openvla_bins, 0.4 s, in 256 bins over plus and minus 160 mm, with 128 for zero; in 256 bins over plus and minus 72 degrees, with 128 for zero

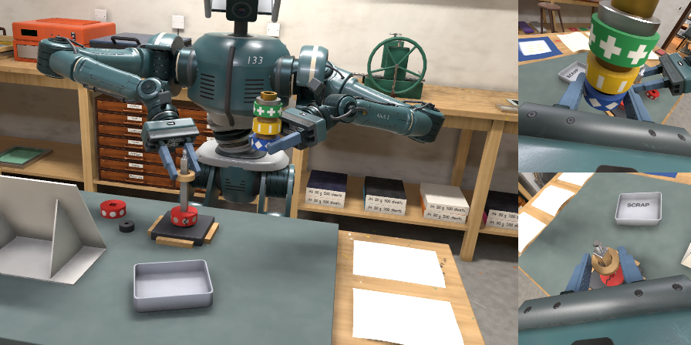R -154 -3 1065, 39 82 -41, -84 14 -52, 41. L 9 -58 1027, -80 39 -45, -58 -32 75, 55. Base. Camera 546, 6 -93 -35

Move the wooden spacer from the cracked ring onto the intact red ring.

127 76 111 128 128 128 72 128 128 128 128 128 128 104 128 128 128
